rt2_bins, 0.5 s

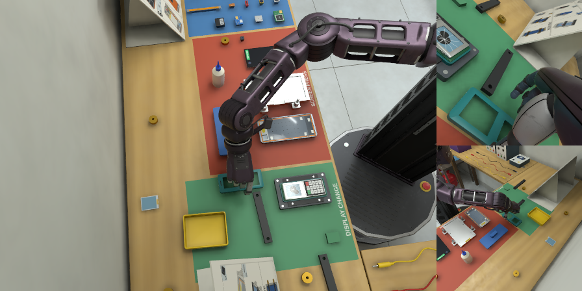R 480 -450 41, 0 0 -100, 77 64 0, 47, tips 13 -3 104, 12 77 102, 5 36 62, -9 34 56, -18 33 50. Base. Camera 729 -368 901, -31 -20 -93, -53 85 -1

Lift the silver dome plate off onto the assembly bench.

0 99 192 131 147 143 128 171 128 137 124 129 122 126 128 128 128 128 128 127 128 128 128 128 128 128
